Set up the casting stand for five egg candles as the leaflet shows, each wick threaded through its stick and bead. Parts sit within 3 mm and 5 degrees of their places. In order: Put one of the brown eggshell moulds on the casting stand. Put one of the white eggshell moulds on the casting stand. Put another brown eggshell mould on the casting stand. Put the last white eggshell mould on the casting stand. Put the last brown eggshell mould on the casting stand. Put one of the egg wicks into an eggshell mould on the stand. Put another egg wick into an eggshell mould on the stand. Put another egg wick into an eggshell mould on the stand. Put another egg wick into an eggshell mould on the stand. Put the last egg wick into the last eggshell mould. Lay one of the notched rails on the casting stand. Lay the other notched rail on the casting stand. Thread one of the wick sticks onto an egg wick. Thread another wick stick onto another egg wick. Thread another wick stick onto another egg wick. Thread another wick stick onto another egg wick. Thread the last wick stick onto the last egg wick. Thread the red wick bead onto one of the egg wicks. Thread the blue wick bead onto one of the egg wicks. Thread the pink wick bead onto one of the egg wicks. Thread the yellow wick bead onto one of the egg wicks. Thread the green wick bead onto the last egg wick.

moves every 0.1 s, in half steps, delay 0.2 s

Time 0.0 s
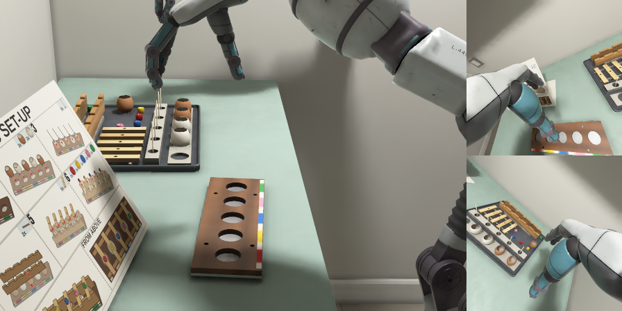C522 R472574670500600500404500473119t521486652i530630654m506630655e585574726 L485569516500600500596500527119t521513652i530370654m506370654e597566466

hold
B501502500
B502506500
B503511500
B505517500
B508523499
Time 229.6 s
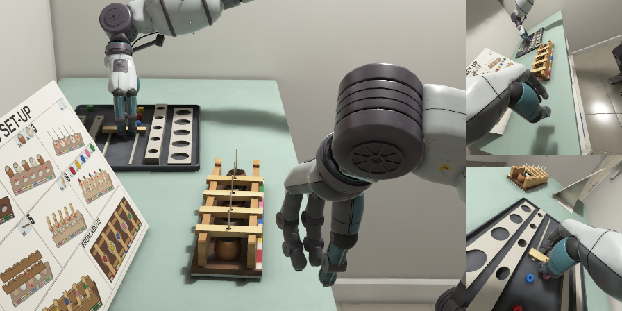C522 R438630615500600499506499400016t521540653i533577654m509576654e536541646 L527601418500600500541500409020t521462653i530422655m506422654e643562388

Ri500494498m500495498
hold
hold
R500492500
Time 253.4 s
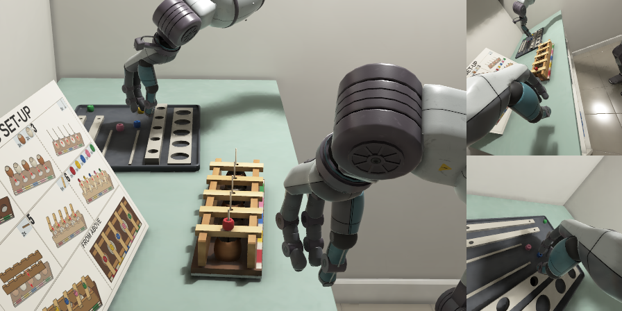C522 R446620625500600500437500577023t522536653i534580654m509580655e551531672 L527601418500600500541500409020t521462653i530422655m506422654e643562388

R496500508
hold
hold
hold
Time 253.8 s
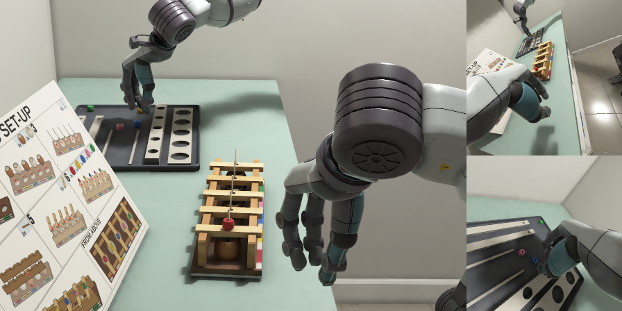C522 R444621629500600500438500579023t522536653i534580654m509580655e551531672 L527601418500600500541500409020t521462653i530422655m506422654e643562388

hold
R496506498500502502500
R490514494
R488524494
R488532496
R494534498
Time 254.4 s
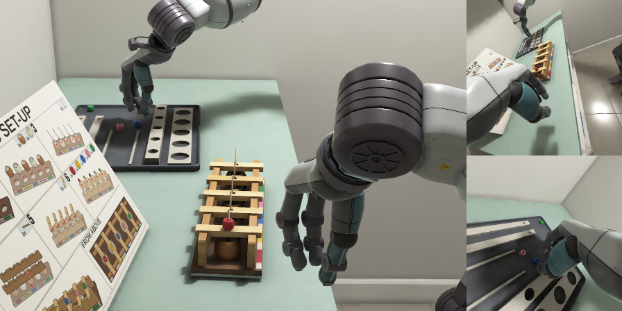C522 R442624628499600500439500579023t522536653i534580654m509580655e550533670 L527601418500600500541500409020t521462653i530422655m506422654e643562388

R498530498e492508490
R500520500
R500510500t500502500i500499500m500498500
R500504500t500505500i500496500m500495500
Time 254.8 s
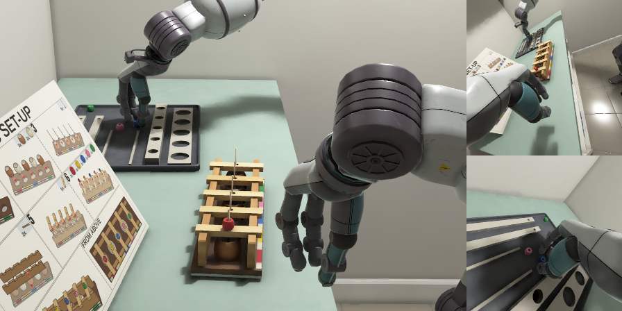C522 R442630628499600500439500579023t522536653i534580654m509580655e548535668 L527601418500600500541500409020t521462653i530422655m506422654e643562388

Rt500505500m500495500
R500502500t500505500i500496500m500495500
Rt500505500i500496500m500495500
Rt500505500i500496500m500495500
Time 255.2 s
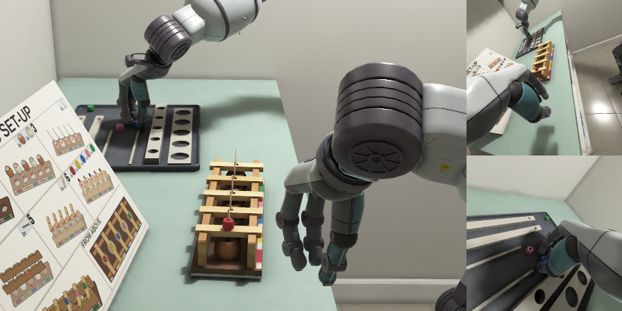C522 R442631628499600500439499579015t522540653i534577654m509575655e548535668 L527601418500600500541500409020t521462653i530422655m506422654e643562388

Rt500503500i500496500m500494500
Rt500503499i499500500m500499499
Rt500506498i499499499m500498498
Rm500499498
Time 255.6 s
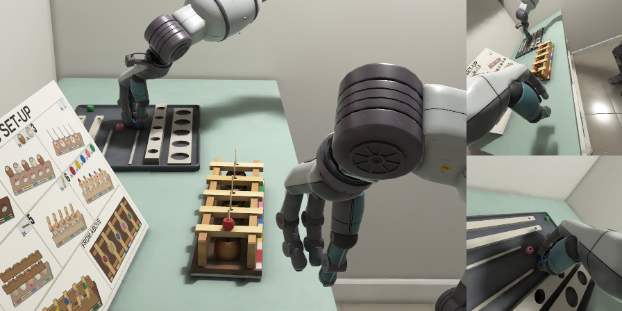C522 R442631628499600500439500579009t522542654i534573655m509571656e548535668 L527601418500600500541500409020t521462653i530422655m506422654e643562388

hold
hold
R500494500
R500486500
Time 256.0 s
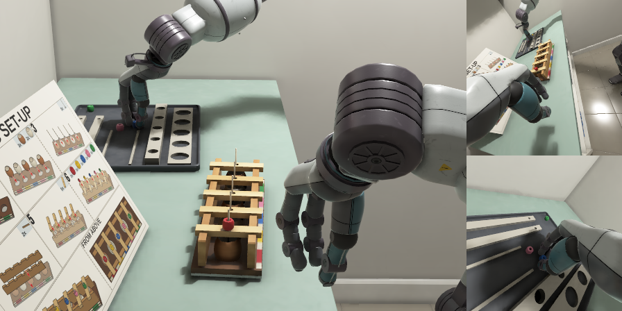C522 R442631628499600500439500579009t522543653i534574654m509572654e548535668 L527601418500600500541500409020t521462653i530422655m506422654e643562388

R502474490500498500500
R507468478500496500500
R513464462500492500500
R518464445500490498500
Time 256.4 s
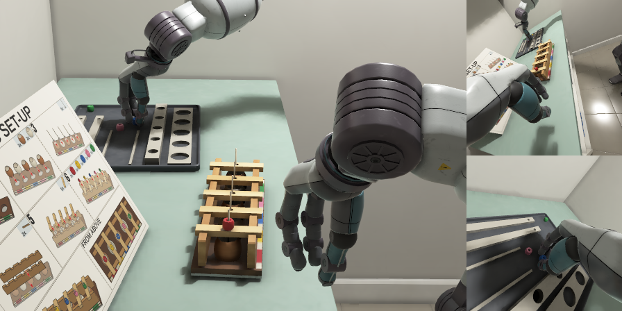C522 R442627626499600500438499578009t522544653i534574654m509572654e549534669 L527601418500600500541500409020t521462653i530422655m506422654e643562388

R522466427500486498500e490486492
R527472411500482498500e486488488
R531478403500480498500e485494482
R533486399500480498500e483502475
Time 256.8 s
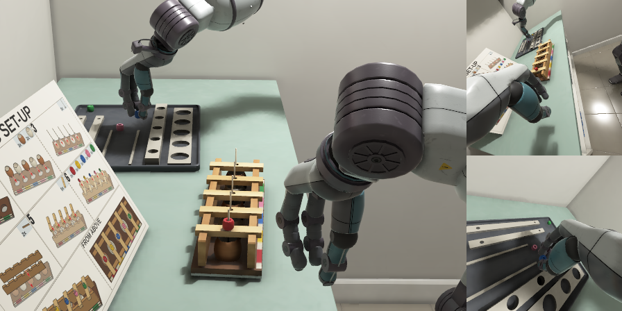C522 R447618610499600500430499571009t522544653i534574654m509572654e547531668 L527601418500600500541500409020t521462653i530422655m506422654e643562388

R531482395500480500500e481500471
R533486395500480498500e477502467
R535486397500480498500e477504467
R535484397500478498500e477504465
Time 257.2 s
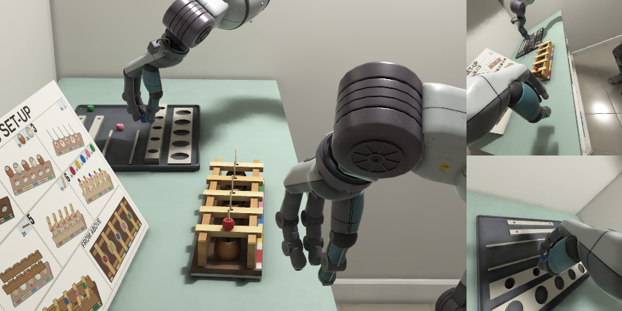C522 R454615590499600500421499561009t522544653i534574654m509572654e543531662 L527601418500600500541500409020t521462653i530422655m506422654e643562388

R537484397500478498500e477502463
R543486401500480498500e477502461
R549486403500482500500e479502461
R551484405500482500500e479502461
